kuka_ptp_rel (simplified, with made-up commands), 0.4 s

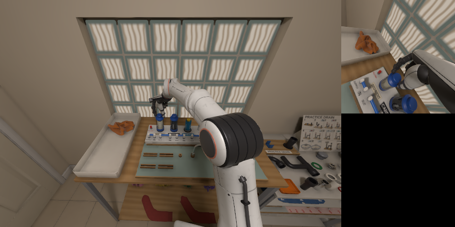R joints -28 25 77 -1 47 -31, 683 382 196, 1 1 -100, 77 64 2, 5, tips -2 49 177, 43 87 178, 9 63 98, -14 59 88, -31 57 80. Torso joints 494. Base. Camera 28 175 697, 80 15 -58, 19 -98 0

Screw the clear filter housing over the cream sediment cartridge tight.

GRIP(0.0)
SET_thumb({thumb_x 7.1, thumb_y 3.3, thumb_z 0.1})
SET_index({index_x -4.7, index_y -3.0, index_z -1.0})
